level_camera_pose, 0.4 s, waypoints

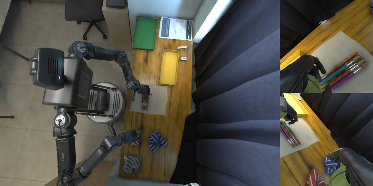R -62 970 -75, -1 100 0, 96 1 27, 96, tips 15 -12 123, 21 106 124, 4 106 125, -13 107 122, -28 104 102. L 27 1105 212, -10 100 0, -99 -9 13, 17, tips 17 -25 106, 17 -69 108, 6 -44 74, -10 -40 66, -21 -39 60. Base. Camera 1922, 0 98 20, 100 0 0
R484743231499600500596501527096t500500500i500500500m500500500r500500500l500500500 L507776303490600500401491513017t500500500i500500500m500500500r500500500l500500500 B500500500

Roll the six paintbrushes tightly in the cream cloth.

L493773318497600494404499528022t500505500i499496500m500500499
